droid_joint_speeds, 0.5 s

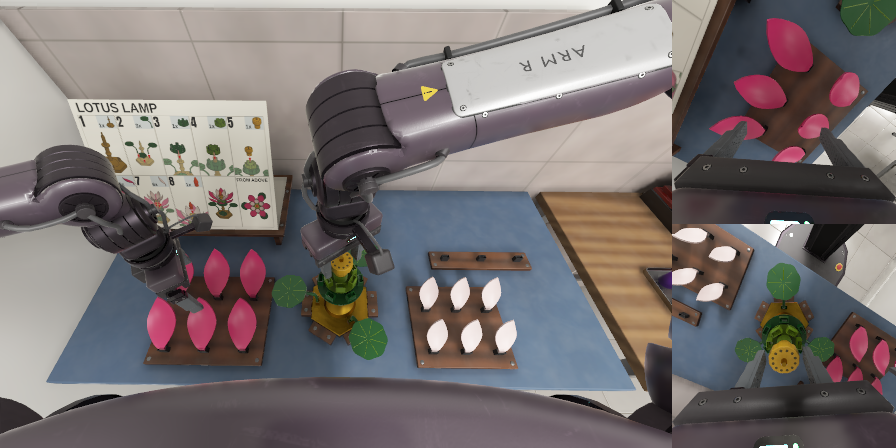R joints 120 16 -103 120 -72 22 160, 344 -8 212, 0 0 -100, -55 83 0, 52. L joints 124 74 -133 131 -76 0 83, 344 299 119, 0 0 -100, -87 -49 0, 104. Torso joints 717. Base. Head 0 54. Camera 128 2 626, 58 0 -81, 0 -100 0

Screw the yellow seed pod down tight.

[0.06, -0.01, -0.07, 0.01, 0.09, 0.03, -0.67, 0.53, 0.00, 0.00, 0.00, 0.00, 0.01, 0.00, 0.00, 0.06, 0.002, 0.000, 0.000, 0.000, 0.00, 0.00]
